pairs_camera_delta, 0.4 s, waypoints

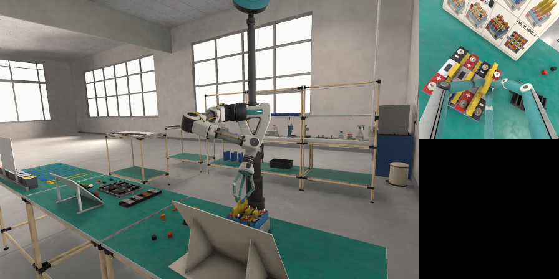R 148 310 1145, -27 90 -35, -83 -3 55, 6, tips 0 -16 199, 4 4 198, -6 3 197. Base. Camera 622, -4 -99 -14

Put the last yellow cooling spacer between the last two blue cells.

position x=+2 y=+38 z=+5 grip=-6 thumb thumb_x=+0 thumb_y=+18 thumb_z=-6 index index_x=-8 index_y=-10 index_z=-5 middle middle_x=+5 middle_y=-8 middle_z=-3 | base forward=+0 left=+0 turn_left=+0.0
